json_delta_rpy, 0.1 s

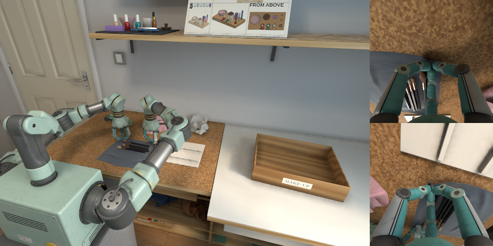R 580 -97 28, 5 0 -100, -97 26 -5, 0, tips 0 -8 144, 5 5 142, -4 1 141. L 582 97 12, 0 0 -100, 88 47 0, 4, tips 0 12 143, 8 -5 142, -8 -4 142. Base. Camera -306 -514 666, 85 22 -47, 26 -97 1

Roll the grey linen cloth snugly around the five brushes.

{"right": {"grip": 0.12}, "left": {"grip": 0.00, "thumb": {"thumb_x": 0.0, "thumb_y": -1.2, "thumb_z": -0.9}, "index": {"index_x": -2.0, "index_y": 1.0, "index_z": -0.8}, "middle": {"middle_x": 2.1, "middle_y": 1.1, "middle_z": -0.8}}}
